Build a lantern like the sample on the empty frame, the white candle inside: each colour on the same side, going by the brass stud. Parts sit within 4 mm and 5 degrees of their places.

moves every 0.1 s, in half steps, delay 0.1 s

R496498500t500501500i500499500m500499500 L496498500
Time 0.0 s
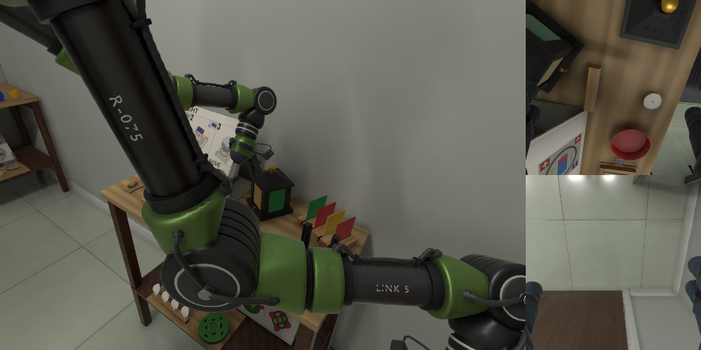C532 R567628292500600500548500588126t500425646i512574647m488574647e489565310 L491617426500600500452500412126t500575645i512426647m488426647e428535400

R487498509500502496500t500509500i500491500m500491500 L498498502502502498500
R474496526501504490500t500512500i500488500m500488500 L501500506505506492500
R455496548502506480500t500511499i500489499m500489499 L503504512509512487500
R437496569503510472500t500510499i500490499m500490499 L503506516514516479500
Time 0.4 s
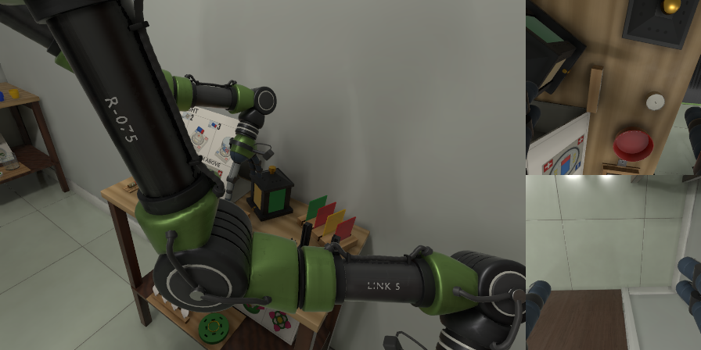C532 R565628295503600500549498587111t500435646i512563647m488563647e486565311 L492617427502600502450502413126t500575645i512426647m488426647e428535400

R424496585507512469500t500511500i500489500m500489500 L496506518519518474500
R413496594509514471500t500512500i500488500m500488500 L488502517523520468500
R410496600513514473500t500512500i500488500m500488500 L468496515527520466500
R408498602516514475500t500512500i500488500m500488500 L443490513529520465500
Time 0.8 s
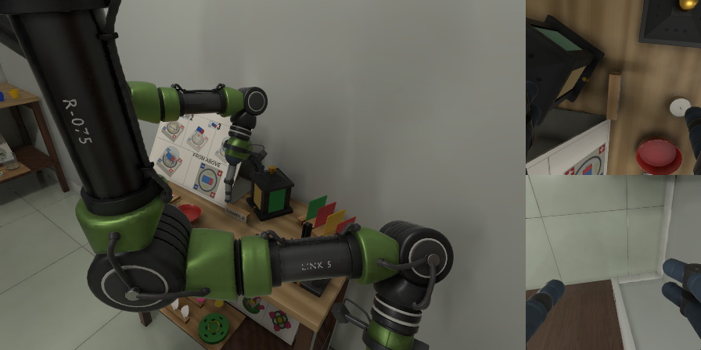C532 R551628311522598503555485582081t500450645i512548647m488548647e463569311 L491618430520597513442522422126t500575645i512426647m488426647e416548394

R408500602522514478500t500512500i500488500m500488500 L413484510531516467500
R408500602524512482500t500512500i500488500m500488500 L389478508529512471500
R408500604528512484500t500510499i500493499m500493499 L373474506526506478500
R410500604529512489500t500503500i500497500m500497500 L365474506522502484500
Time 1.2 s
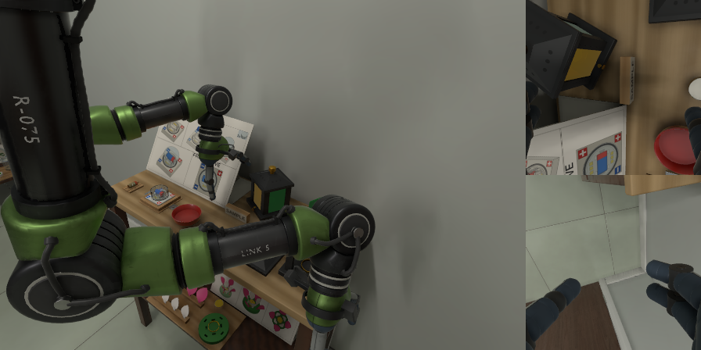C532 R538628326533594511558471576056t500463645i512536647m488536647e450568308 L478616432537590525442543431126t500575645i512426647m488426647e399560385

R410500604529512495500t500509498i500493499m500493499 L363476503519498488500
R412502604528510501500t500519495i500485497m500485497 L365480502517494492500
R412502604528508505500t500506500i500496500m500496500 L366482498513490495500
R414504605527508511500t500492502i500505501m500505501 L366484494510488499500
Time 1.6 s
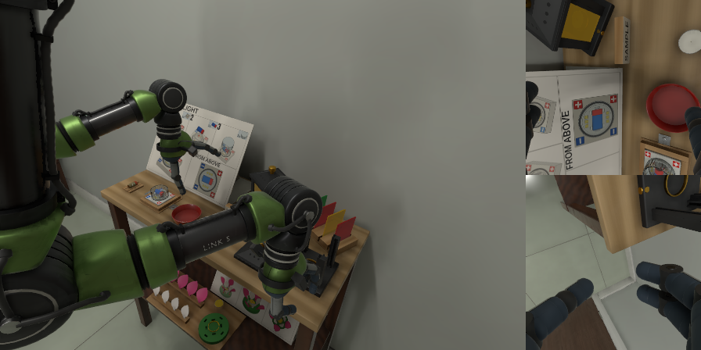C532 R522628346537590524562457566030t500478642i512525645m488525645e440565297 L453611433543583535447555435126t500575645i512426647m488426647e373568371

R412504604525508516500i500508502m500508502 L366484490508488501500
R414504607520510520500 L367486484508486503500
R414506607516510524500 L367488478506486503500
R414506607510510525500 L368490472504484504500
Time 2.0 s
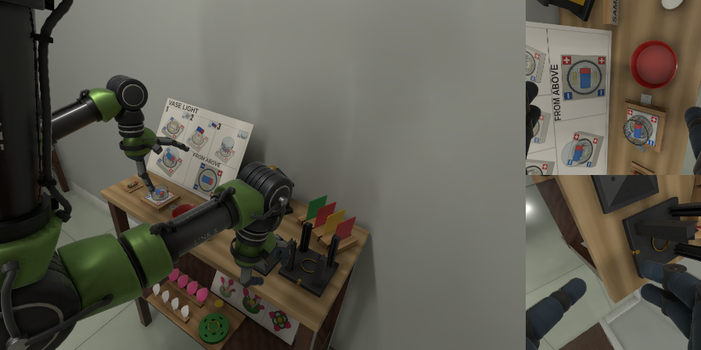C532 R507628364531590532570456557049t500466645i512532647m488532647e445565292 L431609431539582542451557434126t500575645i512426647m488426647e359568358

R414508607503510528500 L371490466501482506500
R414508608499510530500 L373492458501480506500
R415510611493510530500 L376494450499480508500
R415510611489510529500 L379494445497480508500
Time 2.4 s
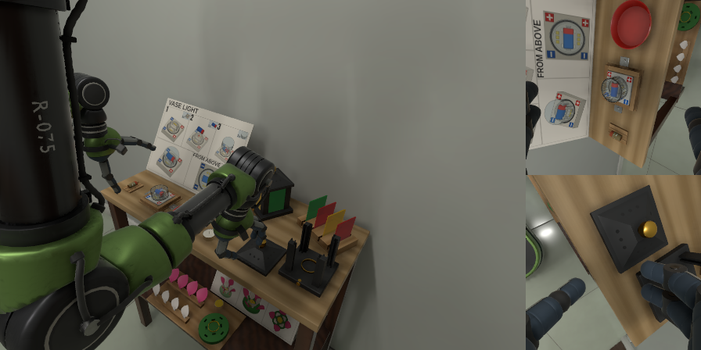C532 R494630379520593531578466552050t500466645i512533647m488533647e452567295 L412608426533582546456557430126t500575645i512426647m488426647e351566346

R415512611485512527500 L389494442493480509500
R415516611482514524500 L403496441493482507500
R418522607476514522500 L424498449493486507500
R422526603470514519500 L446498459495488506500
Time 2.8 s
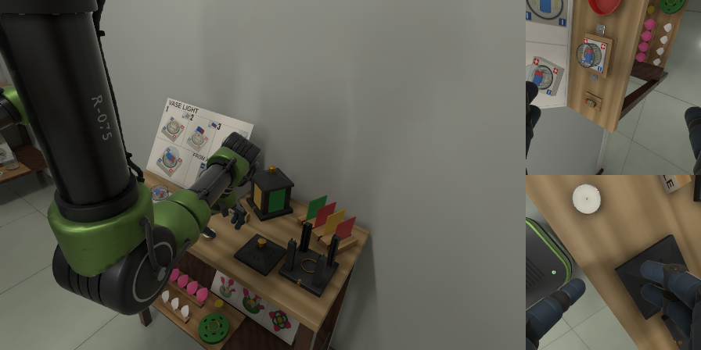C532 R478633399507598519586484548050t500466645i512533647m488533647e463569315 L392607415524585546462552423126t500575645i512426647m488426647e346559327

R431530590468512515500 L466498475
R445534573473510512500 L483500486
R461532551479506508500
R477526528
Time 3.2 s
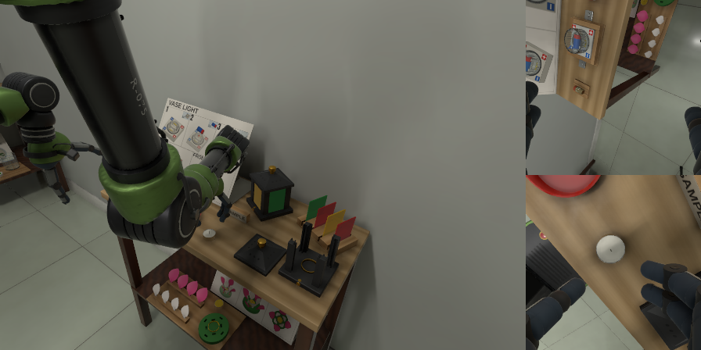C532 R468638411502600504590497544050t500466645i512533647m488533647e466566332 L388607412521586546464550422126t500575645i512426647m488426647e346557323

R489516511
hold
R500502498500500500500
hold
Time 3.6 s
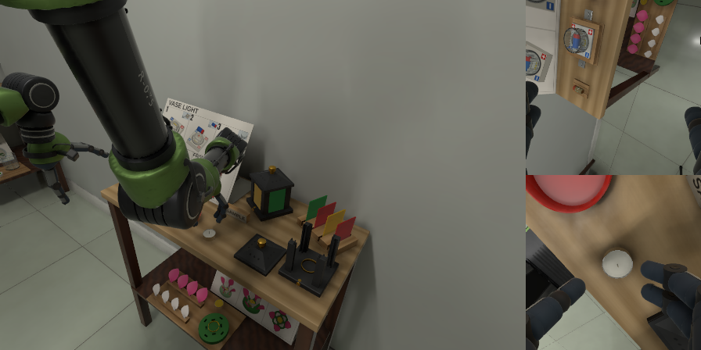C532 R466641414500600500590500543050t500466645i512533647m488533647e467564339 L388607412521586546464550422126t500575645i512426647m488426647e345557323

hold
hold
R502518500
R502536498
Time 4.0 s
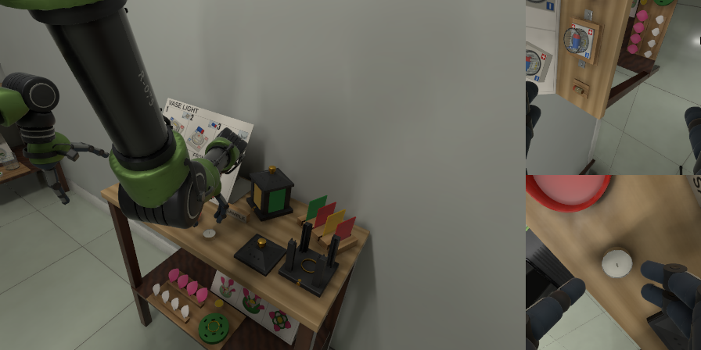C532 R467641414500600500590500543050t500466645i512533647m488533647e467564339 L388607412521586546464550422126t500575645i512426647m488426647e345557323

R502548498
R502546498
R502542498
R500534498t500504500i500496500m500496500
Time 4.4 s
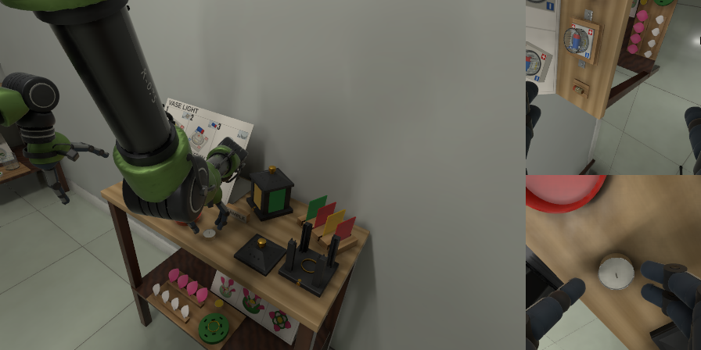C532 R467649414500600500590500543050t500466645i512533647m488533647e468563342 L388607412521586546464550422126t500575645i512426647m488426647e346557323

R500528498t500512500i500489500m500489500
R498520496t500504499i500497499m500497499
R500512496t500502500i500498500m500498500
Rt500501500i500499500m500499500
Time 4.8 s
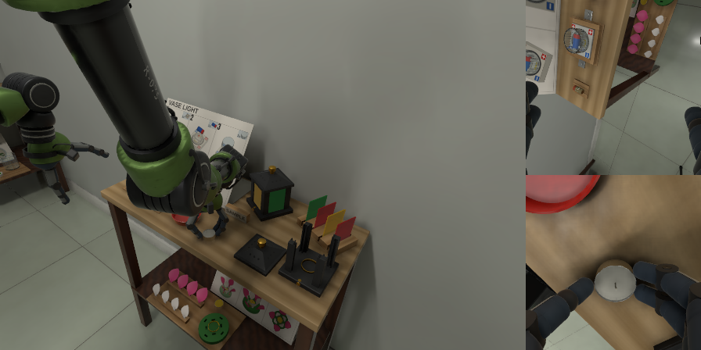C532 R467654414500600500590500543038t500472645i512527646m488527646e468563344 L388607412521586546464550422126t500575645i512426647m488426647e346557323

Rt500508499i500494499m500494499
Rt500502500i500497500m500497500
Rt500502500i500498500m500498500
Rt500507498i500494499m500494499
Rt500513495i500490497m500490497
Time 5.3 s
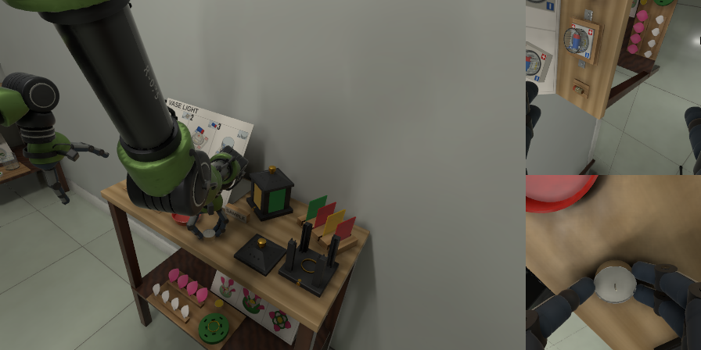C532 R467654414500600500590500543033t500475645i512525646m488525646e468563344 L388607412521586546464550422126t500575645i512426647m488426647e346557323

Rt500514495i500489497m500490497
R498498498t500514496i500488497m500489497
Rt500513496m500488497
hold
hold
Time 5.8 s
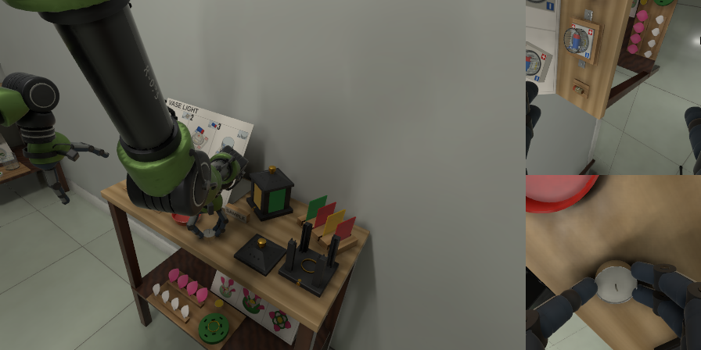C532 R467654414500600500590500543029t500477644i512524646m488523646e468563344 L388607412521586546464550422126t500575645i512426647m488426647e346557323

R500486496
R507472495500504500500
R532452485500514500500
R561438473500526500500
R588428462500536500500
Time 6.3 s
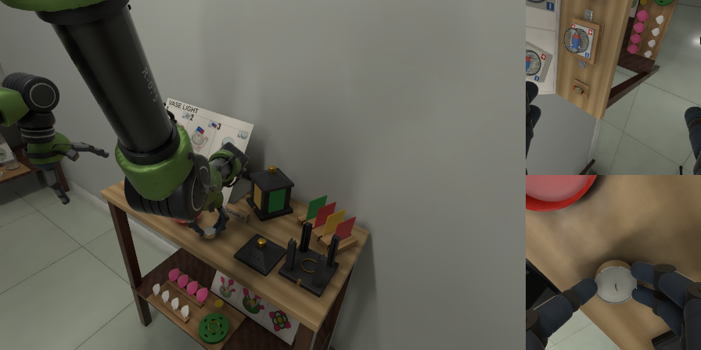C532 R470649413500600500592500540029t500477644i512524646m488523646e469564339 L388607412521586546464550422126t500575645i512426647m488426647e346557323

R605426455500544500500
R613428452500548500500
R617432451500550500500
R617434451500550500500
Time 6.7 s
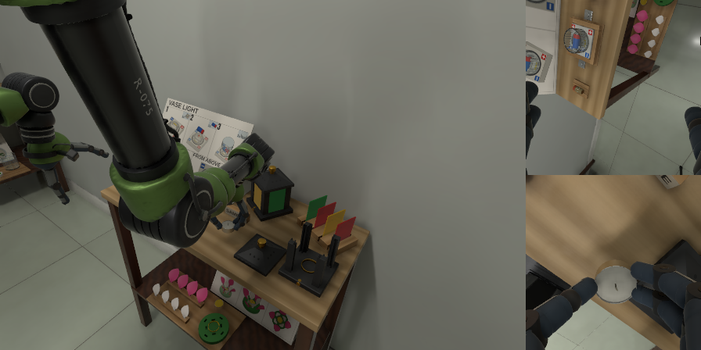C532 R485638407500600500598500519029t500477644i512524646m488523646e470566332 L388607412521586546464550422126t500575645i512426647m488426647e346557323

R617438451500550498500
R617440453500550498500
R617444453500550498500
R617448451500550498500
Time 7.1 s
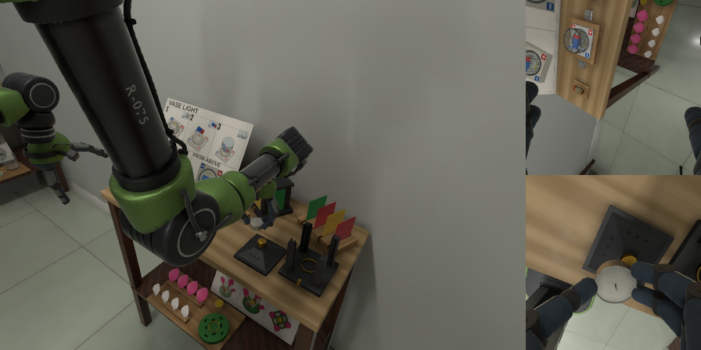C532 R507626398500600501599500486029t500477644i512524646m488523646e474567326 L388607412521586546464550422126t500575645i512426647m488426647e346557323

R617454451500550498500
R617464453500550500500
R613474454498548500500
R592494462498538500500
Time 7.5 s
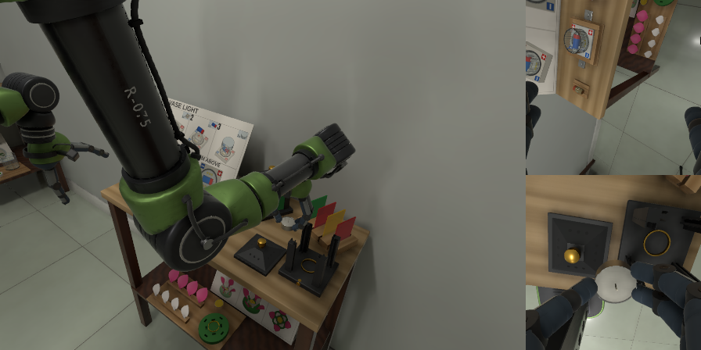C532 R527619390500600501591501458029t500477644i512524646m488523646e479566326 L388607412521586546464550422126t500575645i512426647m488426647e346557323

R569508470498528500500
R540518482500518500500
R519520490
R504514496
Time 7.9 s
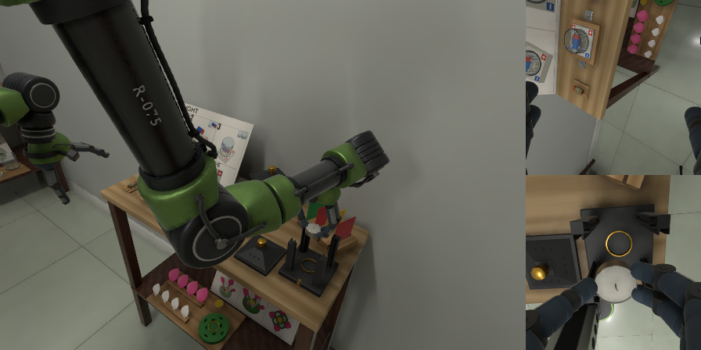C532 R538620386499600500583501445029t500477644i512524646m488523646e483565326 L388607412521586546464550422126t500575645i512426647m488426647e346557323

hold
hold
hold
R500528498
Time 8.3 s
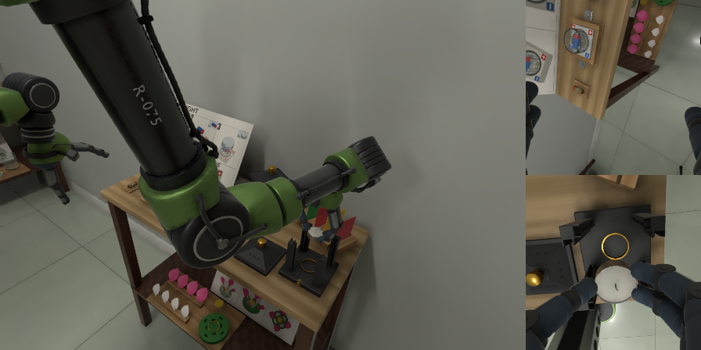C532 R539622386499600500582501443029t500477644i512524646m488523646e483565326 L388607412521586546464550422126t500575645i512426647m488426647e346557323

R500556500
R500576500
R500578500500500498500
R498570498
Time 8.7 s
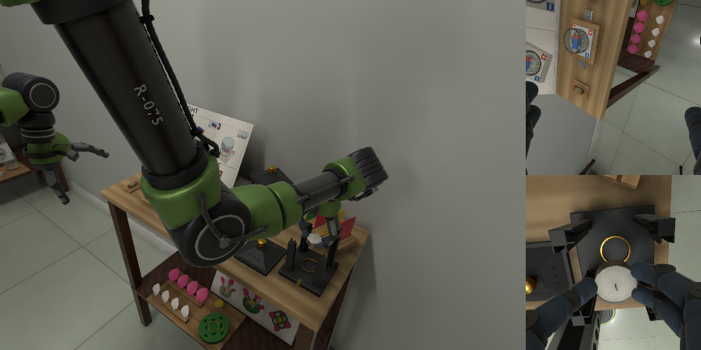C532 R539631386499600500582501443029t500477644i512524646m488523646e484565327 L388607412521586546464550422126t500575645i512426647m488426647e346557323

R498560498
R498554498t500512497i500488496
R498552498
R498546498
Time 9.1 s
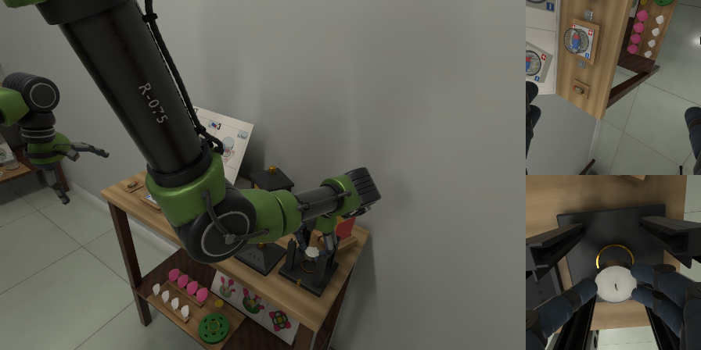C532 R539641386500600500583500443029t500477644i512523646m488523646e485564327 L388607412521586546464550422126t500575645i512426647m488426647e346557323

R498538498
R498526498
R498518500
hold
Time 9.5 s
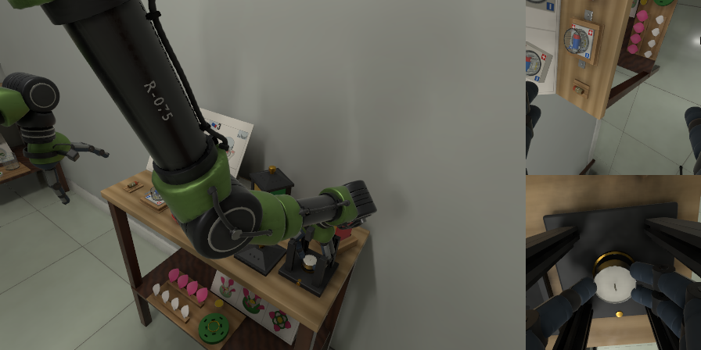C532 R539648386500600500582500443029t500476645i512523646m488523646e487564329 L388607412521586546464550422126t500575645i512426647m488426647e346557323

hold
hold
hold
R500500500
R502500500
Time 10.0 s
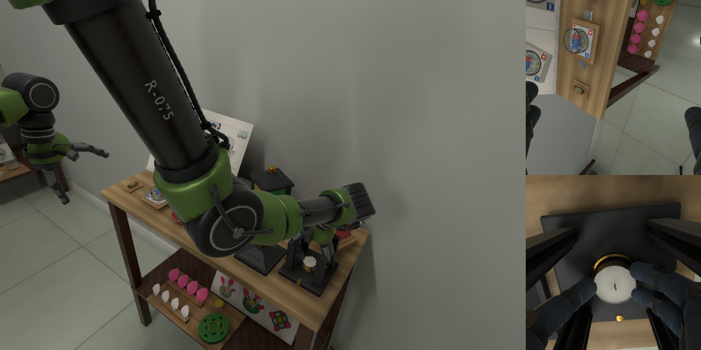C532 R539649386500600500582500443029t500476645i512523646m488523646e487563329 L388607412521586546464550422126t500575645i512426647m488426647e346557323

R502502500
R502504500
hold
hold
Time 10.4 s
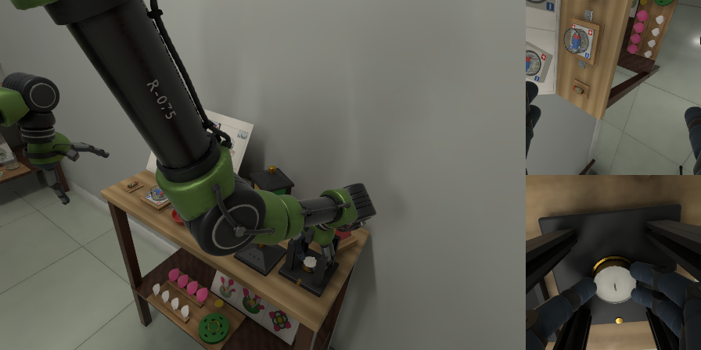C532 R540650386500600500582500443029t500476645i512523646m488523646e488563329 L388607412521586546464550422126t500575645i512426647m488426647e346557323

hold
R498498498t500510497i500492498m500492498
R498496498t500503499i500497499m500497499
R498494498t500499500i500501500m500501500
R498490498t500498500i500502500m500502500
R498484498t500497500i500503500m500503500
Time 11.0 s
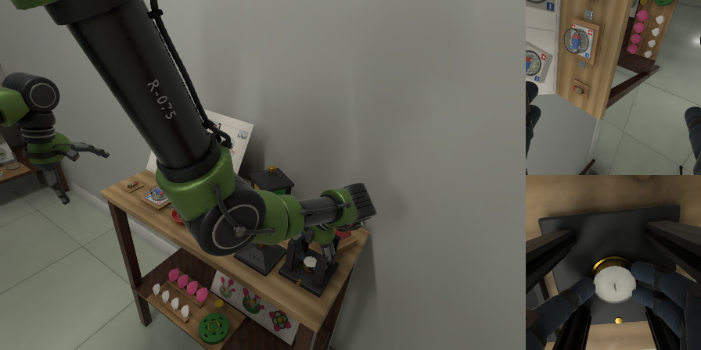C532 R540649386500600500582500443033t500474645i512525646m488524646e488563329 L388607412521586546464550422126t500575645i512426647m488426647e346557323

R498476498t500496500i500504500m500504500
R498458500t500496500i500504500m500505500
R498442500t500504500i500496500m500496500
R498430500t500511500i500489500m500488500
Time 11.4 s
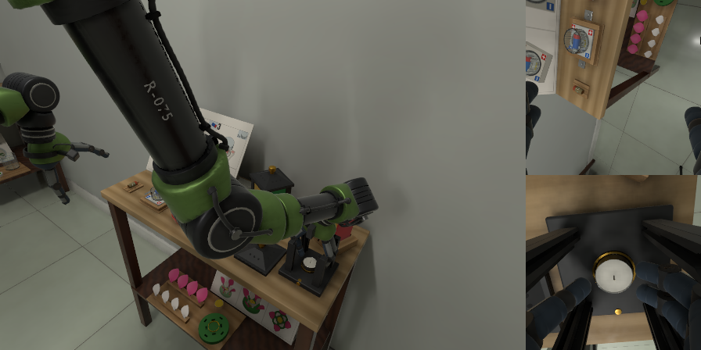C532 R540643386500600501582500443039t500472645i512527646m488528647e486564328 L388607412521586546464550422126t500575645i512426647m488426647e346557323

R498422498i500489500
R498414500t500502500i500498500m500498500
R502406504t500507498i500495498m500495498
R506400519498506500500t500501500i500499500m500499500
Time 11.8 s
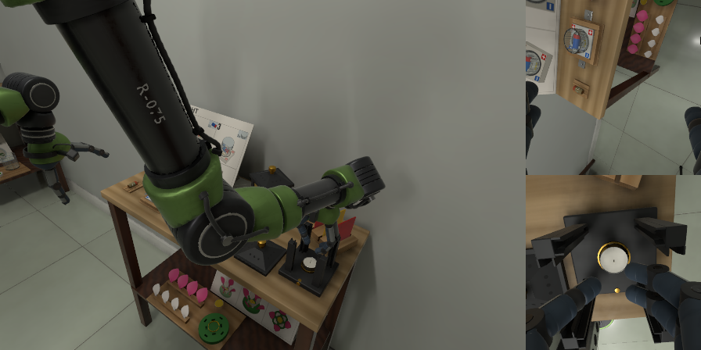C532 R540631386500600501582500443022t500480645i512519646m488519647e484565327 L388607412521586546464550422126t500575645i512426647m488426647e346557323

R514402539496512498500t500506498i500495499m500494498
R524420566496520496500t500509497i500492498m500492498
R532444591494526495500t500499501i500501501m500501501
R538474608494530495500t500502500i500498500m500498500
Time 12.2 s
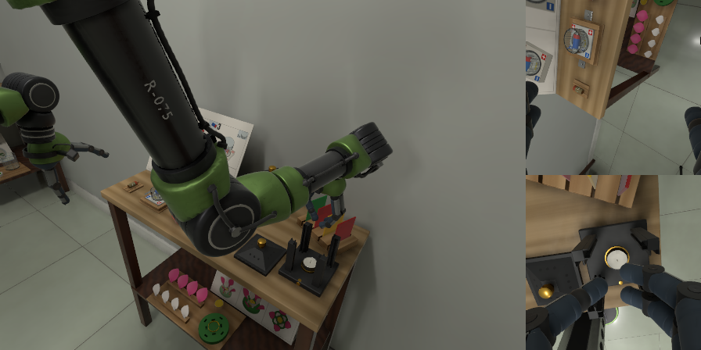C532 R543616396502600498577497436008t500488643i512513645m488512645e488563332 L388607412521586546464550422126t500575645i512426647m488426647e346557323

R543500617494534495500t500495503i500503502m500504502
R543522617495534493500
R542536612495532493500
R535544596497528494500
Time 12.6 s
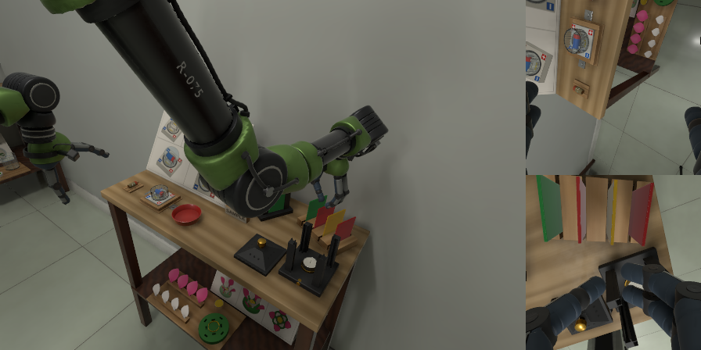C532 R550617413504600494565493424014t500484645i512515647m488515647e495557342 L388607412521586546464550422126t500575645i512426647m488426647e345557323

R527544577499522494500
R517538550498516496500
R510526527
hold
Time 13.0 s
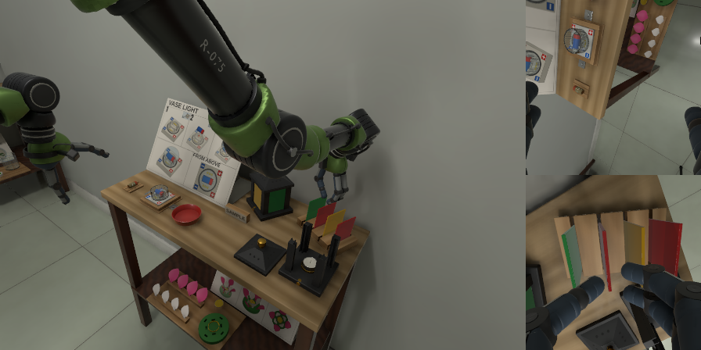C532 R555624425505599491554490417015t500483646i512516647m488516647e503548354 L388607412521586546464550422126t500575645i512426647m488426647e345557323

hold
hold
R498500498
hold
hold
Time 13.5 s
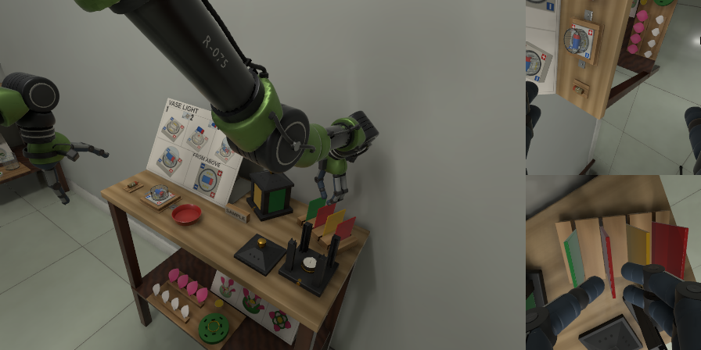C532 R555625426505599491554490416015t500483646i512516647m488516647e504546356 L388607412521586546464550422126t500575645i512426647m488426647e345557323

R500512500
R500526500
R500536500
R500538500t500505500i500496500m500495500
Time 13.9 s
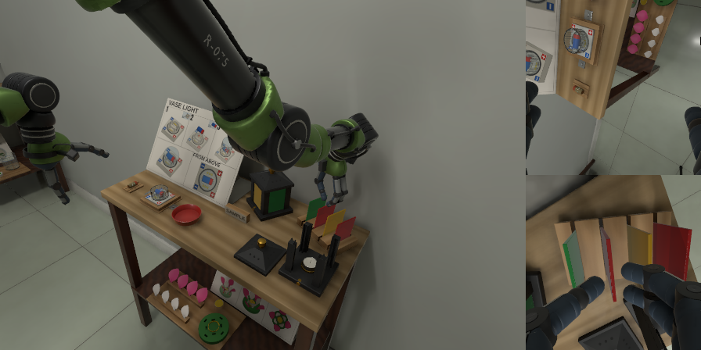C532 R555627426505599491554489416015t500483646i512516647m488516647e505545356 L388607412521586546464550422126t500575645i512426647m488426647e345557323

R498532500t500506500i500495500
R498524500t500506500i500495500m500494500
R498514498t500506500i500495500m500494500
Rt500506500i500495500m500494500
